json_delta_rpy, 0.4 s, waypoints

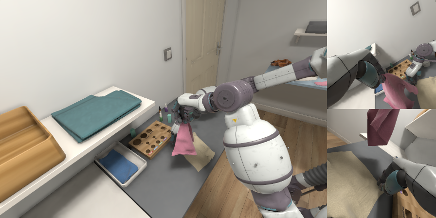R 789 -51 20, 5 15 -99, 35 92 16, 0, tips 20 55 152, 31 64 155, 6 63 154. L 715 112 351, 28 -12 -95, -88 37 -30, 0, tips 22 -51 151, 29 -69 153, 6 -68 152. Base. Camera 625 607 755, 28 -78 -57, -96 -28 -9

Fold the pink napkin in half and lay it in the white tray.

{"right": {"position": {"x": 0.2, "y": 0.1, "z": -1.0}, "thumb": {"thumb_x": 3.1, "thumb_y": 12.0, "thumb_z": -4.3}, "index": {"index_x": -1.8, "index_y": -11.7, "index_z": -4.9}, "middle": {"middle_x": -0.4, "middle_y": -3.3, "middle_z": -1.3}}, "left": {"position": {"x": 3.0, "y": 9.6, "z": 6.5}, "rotation": {"roll": -0.1, "pitch": -0.5, "yaw": 0.0}, "thumb": {"thumb_x": 1.5, "thumb_y": -8.3, "thumb_z": -3.3}, "index": {"index_x": -0.3, "index_y": 8.1, "index_z": -3.0}, "middle": {"middle_x": 0.0, "middle_y": 0.2, "middle_z": 0.5}}}
